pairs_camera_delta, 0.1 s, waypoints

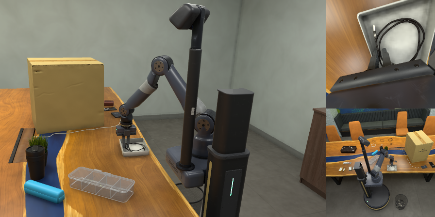R -220 218 1651, -7 95 29, 94 -3 33, 13. Camera 1491, 6 -95 -29

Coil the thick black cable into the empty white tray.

position x=+3 y=-28 z=-10
